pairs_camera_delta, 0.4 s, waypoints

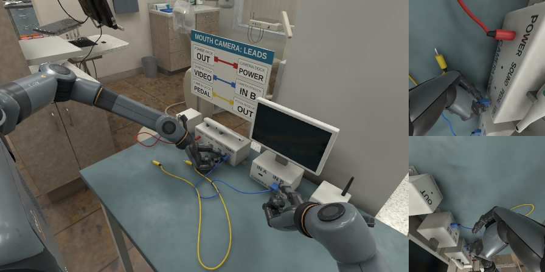R 190 148 600, -7 -49 87, -34 83 44, 10, tips 16 28 123, 25 66 125, 6 44 75, -13 40 66. L 60 79 825, 99 14 2, 13 -87 -48, 0, tips 21 -33 124, 24 -54 125, 6 -43 66, -13 -40 58. Base. Camera 586, 3 -81 -59

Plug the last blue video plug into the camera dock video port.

R: position x=+0 y=+1 z=+1 rotation rx=-0.5 ry=-0.4 rz=+0.5 grip=-1 thumb thumb_x=+0 thumb_y=+1 thumb_z=+0 index index_x=+0 index_y=+1 index_z=+0 middle middle_x=+0 middle_y=+0 middle_z=+0 ring ring_x=+0 ring_y=+0 ring_z=+0 | L: position x=-1 y=-3 z=+4 rotation rx=+0.1 ry=-0.1 rz=-0.1 thumb thumb_x=+7 thumb_y=-29 thumb_z=-13 index index_x=-2 index_y=+28 index_z=-15 middle middle_x=+0 middle_y=+0 middle_z=+0 ring ring_x=+0 ring_y=+0 ring_z=+0 | base forward=+0 left=+0 turn_left=+0.0
